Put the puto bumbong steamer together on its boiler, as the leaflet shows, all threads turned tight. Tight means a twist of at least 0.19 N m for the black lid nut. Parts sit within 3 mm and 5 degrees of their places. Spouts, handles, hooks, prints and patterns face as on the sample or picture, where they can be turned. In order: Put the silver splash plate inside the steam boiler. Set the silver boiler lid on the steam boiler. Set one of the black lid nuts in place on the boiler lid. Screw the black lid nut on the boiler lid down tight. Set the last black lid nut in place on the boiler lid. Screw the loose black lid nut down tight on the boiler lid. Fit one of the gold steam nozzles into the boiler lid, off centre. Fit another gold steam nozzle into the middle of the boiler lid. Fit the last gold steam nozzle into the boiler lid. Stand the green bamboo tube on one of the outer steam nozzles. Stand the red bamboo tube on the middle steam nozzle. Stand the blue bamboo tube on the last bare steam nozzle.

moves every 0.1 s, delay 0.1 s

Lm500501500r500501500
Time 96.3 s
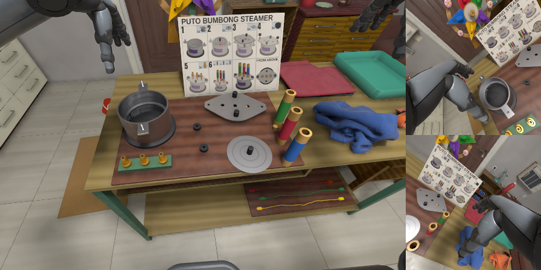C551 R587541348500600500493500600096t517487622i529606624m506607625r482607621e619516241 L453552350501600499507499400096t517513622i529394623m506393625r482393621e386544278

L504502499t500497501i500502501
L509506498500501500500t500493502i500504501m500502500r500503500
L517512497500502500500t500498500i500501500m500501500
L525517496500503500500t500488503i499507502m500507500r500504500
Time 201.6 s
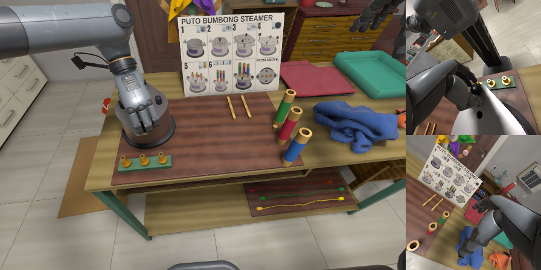C551 R587541348500600500493500600096t517487622i529606623m506607625r482607621e619516240 L456597339500600500445500584038t517480623i526426625m506426624r485426621e402526290

L498499500t500494499i500504499m500501500r501506500
Lt500498500i500503500m500502500r500502500
Lt500496500i500505500m500505500r500505500
Li500499500r500505500
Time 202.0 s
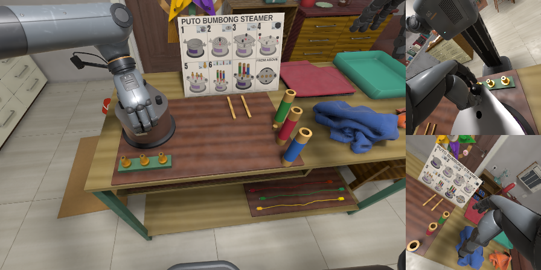C551 R587541348499600500493500600096t517487622i529606623m506607625r482607621e619516240 L455597339500600500445500584031t517476623i526429625m506429624r485430621e402526290

Lt500497500i500499500m500502500
Lt500497500m500499500r500505500
Lt500497500r500505500
Lt500497500r500505500
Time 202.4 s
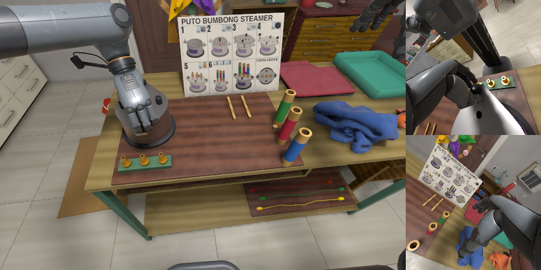C551 R587541348499600500493500600096t517487622i529606623m506607625r482607621e619516240 L455597339500600500445500584028t517473623i526428625m506429625r486437621e402526290

Lt500497500r500505500
Lt500497500r500505500
Lt500497500r500506500
Lt500497500r501506500
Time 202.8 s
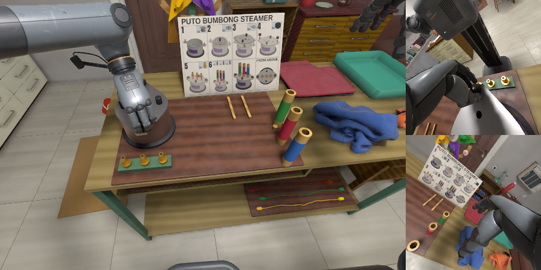C551 R587541348500600500493500600096t517487622i529606623m506607625r482607621e619516240 L455597339500600500445500584025t517470623i526428625m506429625r487444621e402526290

Lt501488496i499508498m500505498r499491500
Lt503475490i499517496m500509497
Lt505465483i498523493m500512496
Li498521493m500512496
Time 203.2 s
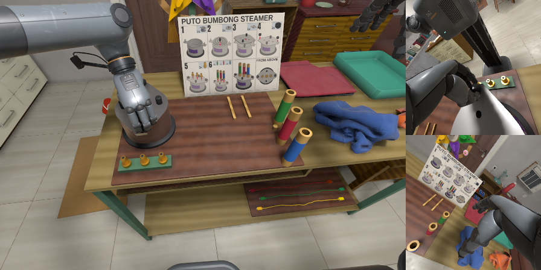C551 R587541348500600500493500600096t517487622i529606623m506607625r482607621e619516240 L455597339500600500445500584019t517466623i526430624m506430624r486436621e402526290

Lt504469486i498520494r500500499
Lt504469485i498521493m500512496r500501500
Lt505467484i498522493m500513496
L501500500500501500500
L501500500500507500500
L501500500500514500500
L501500500500517500500
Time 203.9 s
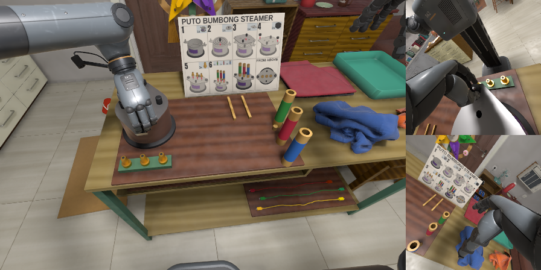C551 R587541348500600500493500600096t517487622i529606623m506607625r482607621e619516241 L456597339500600500451500587019t518466623i526430625m506430624r486436621e403526292

L500500500499517500500
L500500500499517500500e510500507
L500501500500516500500
L500501500500510500500
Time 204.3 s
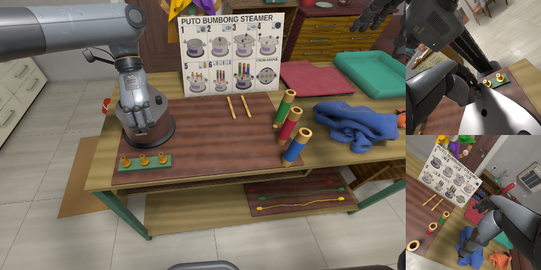C551 R587542348500600500493500600096t517487622i529606623m506607625r482607621e619516240 L456597340500600500474500597018t521465622i526430625m506431624r486436621e407527294

L500501499500504500500t499468484
hold
L500501500
L500501500500502500500t497468484
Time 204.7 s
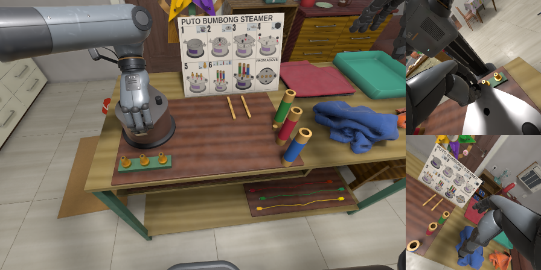C551 R587542348500600500493500600096t517487622i529606623m506607625r482607621e619516240 L456597339500600500480500598018t522465622i526430625m506431624r486436621e407527295

L500501500500509500500
L501501500499514500500
L501502500499511500500t497471486
Lt506472485i498521493m500511496r500502500
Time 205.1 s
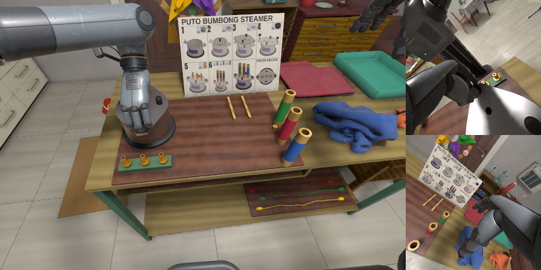C550 R587542348499600501493499600096t517487622i529606623m506607625r482607621e619516241 L456596340500600500492500600009t514460621i525435623m506433624r486436621e409527296

hold
hold
L499505500500508500500
L499505500500514500500e505499502
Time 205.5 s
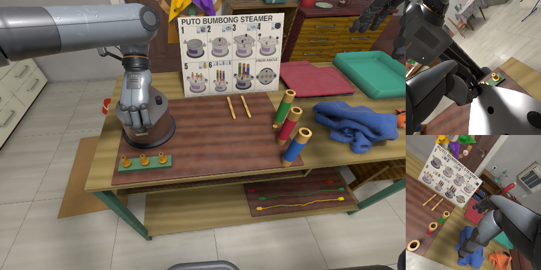C550 R587542348499600500493499600096t517487622i529606623m506607625r482607621e619516241 L456596340500600500496500600009t515460621i525435624m506433624r486438621e410528297

L499505500500510500500
L498506500500504500500
hold
hold
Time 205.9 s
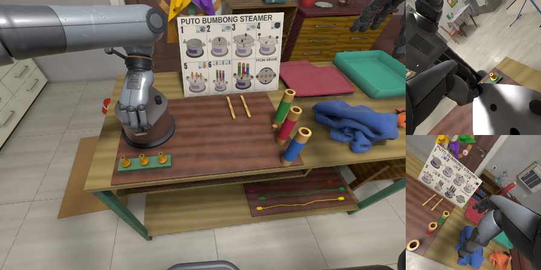C550 R587541348499600500493499600096t517487622i529606623m506607625r482607621e619516241 L456595339500600500508500600009t517460621i525435624m506434624r486438621e411527297

L498506500501506500500
L498506500500511500500
L498506500500509500500
L497506501
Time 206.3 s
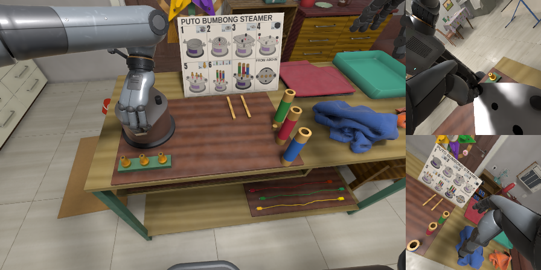C550 R587541348499600500493499600096t517487622i529606623m506607625r482607621e618516241 L456595339500600500517500599009t518461621i525435624m506435624r486438621e411527298

hold
hold
L497506501500507500500
L497506501500511500500
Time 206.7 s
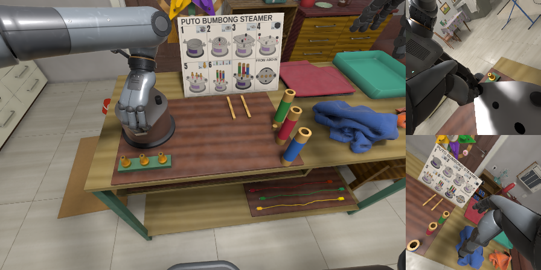C550 R587541348499600500493499600096t517487622i529606623m506607625r482607621e618516241 L457595339500600500522500598009t518461621i525434624m506436624r486438621e412527298

L496506501500508500500
L496506501501504500500
hold
hold
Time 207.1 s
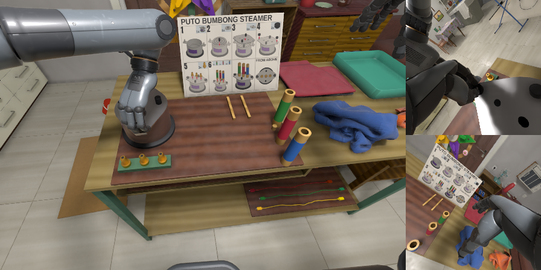C550 R587541348499600501493499600096t517487622i529606623m506607625r482607621e618516241 L457595339500600500528500596009t518461621i525434624m506436624r486438621e412527298

Lt503472486
Lt502482492i499513496m500503498r500497500
Lt499503500i500501499m500496500r499492500
Lt499518502i501493500m500491501r499490500
Lt499521503i501492501m500490502r499492500
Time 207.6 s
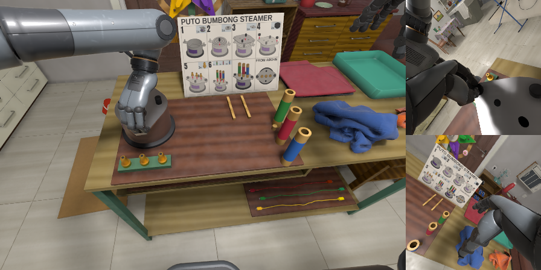C550 R587541348499600501493499600096t517487622i529606623m506607625r482607621e619516241 L456595339500600500529500596013t517463621i525434623m506433624r485431621e412527298

L497505501500500500500t499522502i501491501
L499502501m500498500
Lt500502500i500499500
Lt500497500i500501500
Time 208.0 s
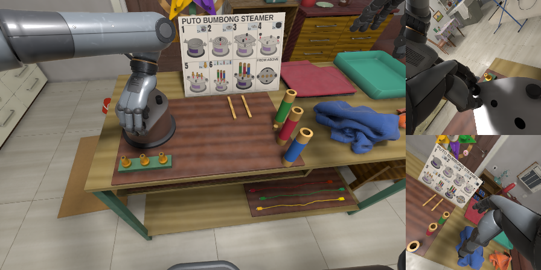C551 R587541348500600500493500600096t517487622i529606623m506607625r482607621e619516240 L456597339500600500529500596041t516483623i526425624m506427625r485427621e412528298

R500500499 L500500500
R500500500
hold
hold
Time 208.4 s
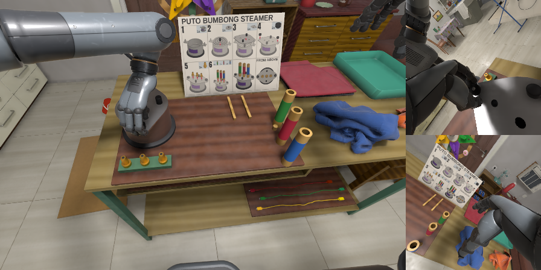C551 R588541348500600500493500600096t517487622i529606623m506607625r482607621e619516240 L456597339500600500529500596037t517480623i526426624m506427624r485427621e412528298

R500500500 L500492499
L500485499500499500500e500491497
L502483498501494500500e499489496
L504485496501488499500e496490494
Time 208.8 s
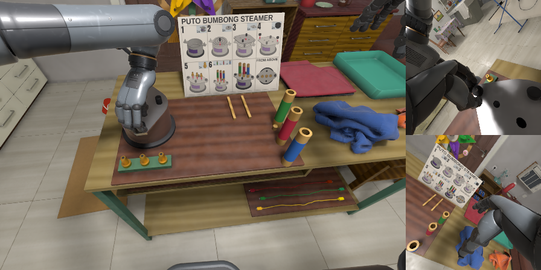C551 R587541348499600500493500600096t517487622i529606623m506607625r482607621e619516240 L457592339500600501525499597037t517480623i526426624m506427624r485427621e412525297

L505489495502484499500e494493494
L505495494502483500500
L505498494502482500500
L506499494502482500500
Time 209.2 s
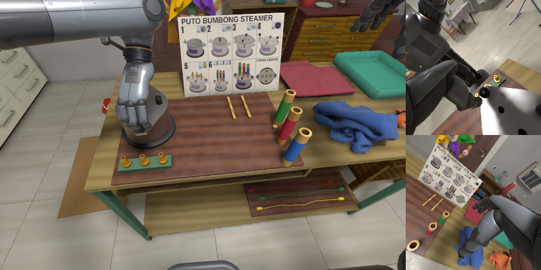C551 R588541348500600500493500600096t517487622i529606623m506607625r482607621e619516240 L459589337500600504500496600037t517480623i526426624m506427624r485427621e409523294

L506499494502482500500
L507498494503482500500
L507498494503482500500e492493491
L506498494502482500500e492493491
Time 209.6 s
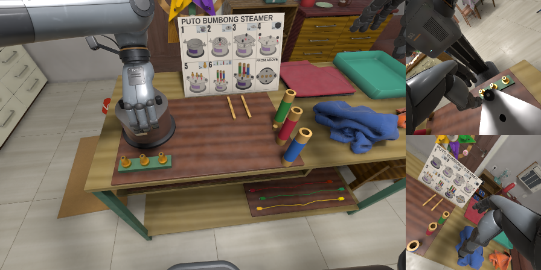C551 R588541348499600500493500600096t517487622i529606623m506607625r482607621e619516240 L462588334498600507473492596037t517480623i526426624m506427624r485427621e405521291

L506499495502482500500e491496491
L506499495502482500500e491495490
L506500494502482501500
L506501494502482501500
